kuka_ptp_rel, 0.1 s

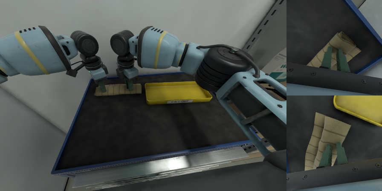R joints 123 4 -90 64 96 -93 -58, 570 11 34, 0 1 -100, -88 -48 -1, 14. L joints 129 26 -98 80 101 -89 -8, 576 143 35, 1 0 -100, 88 48 1, 14. Torso joints 407. Base. Camera 191 -11 354, 69 -9 -71, -13 -99 0

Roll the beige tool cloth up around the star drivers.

R: PTP_REL {A1 -0.06, A2 -2.56, A3 -0.03, A4 -6.72, A5 -0.35, A6 -0.29, A7 -4.16}
L: PTP_REL {A1 0.09, A2 -2.26, A3 -0.95, A4 -5.26, A5 0.75, A6 0.11, A7 -3.13}
L: GRIP(13.6)
